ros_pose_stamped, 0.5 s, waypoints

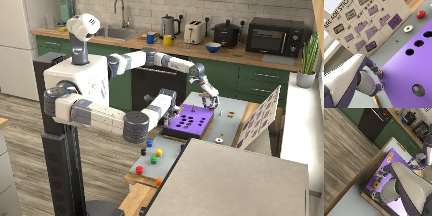R 407 190 94, 0 0 -100, -9 100 0, 29, tips 15 25 124, 24 69 125, 7 69 125, -10 40 66, -22 40 59. L 578 448 95, 0 1 -100, -96 27 1, 17, tips 15 -25 124, 21 -45 119, 6 -70 126, -10 -40 66, -21 -39 60. Camera 795 -1181 897, -26 85 -45, 95 30 2
right_pose: {position: {x: 0.4072, y: 0.1902, z: 0.0936}, orientation: {x: -0.045, y: 0.999, z: 0.001, w: 0.002}}
right_gripper: {position: 0.0293}
right_thumb: {thumb_x: 0.0152, thumb_y: 0.0246, thumb_z: 0.1241}
right_index: {index_x: 0.0235, index_y: 0.0686, index_z: 0.1251}
right_middle: {middle_x: 0.0065, middle_y: 0.0692, middle_z: 0.1249}
right_ring: {ring_x: -0.0102, ring_y: 0.0401, ring_z: 0.0659}
right_little: {little_x: -0.0218, little_y: 0.0395, little_z: 0.0594}
left_pose: {position: {x: 0.5779, y: 0.4481, z: 0.0946}, orientation: {x: -0.603, y: 0.798, z: 0.004, w: 0.002}}
left_gripper: {position: 0.0173}
left_thumb: {thumb_x: 0.0148, thumb_y: -0.0250, thumb_z: 0.1241}
left_index: {index_x: 0.0206, index_y: -0.0447, index_z: 0.1188}
left_middle: {middle_x: 0.0061, middle_y: -0.0700, middle_z: 0.1255}
left_ring: {ring_x: -0.0097, ring_y: -0.0400, ring_z: 0.0661}
left_little: {little_x: -0.0214, little_y: -0.0389, little_z: 0.0598}

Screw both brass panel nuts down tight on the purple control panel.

right_pose: {position: {x: 0.4110, y: 0.1890, z: 0.0906}, orientation: {x: -0.045, y: 0.999, z: 0.001, w: 0.001}}
right_gripper: {position: 0.0008}
right_thumb: {thumb_x: 0.0157, thumb_y: 0.0408, thumb_z: 0.1214}
right_index: {index_x: 0.0229, index_y: 0.0587, index_z: 0.1236}
right_middle: {middle_x: 0.0061, middle_y: 0.0592, middle_z: 0.1233}
right_ring: {ring_x: -0.0102, ring_y: 0.0401, ring_z: 0.0639}
right_little: {little_x: -0.0219, little_y: 0.0397, little_z: 0.0589}
left_pose: {position: {x: 0.5881, y: 0.4425, z: 0.0935}, orientation: {x: -0.603, y: 0.798, z: 0.000, w: 0.000}}
left_gripper: {position: 0.0000}
left_thumb: {thumb_x: 0.0174, thumb_y: -0.0511, thumb_z: 0.1160}
left_index: {index_x: 0.0216, index_y: -0.0499, index_z: 0.1218}
left_middle: {middle_x: 0.0060, middle_y: -0.0572, middle_z: 0.1207}
left_ring: {ring_x: -0.0097, ring_y: -0.0400, ring_z: 0.0636}
left_little: {little_x: -0.0209, little_y: -0.0389, little_z: 0.0573}
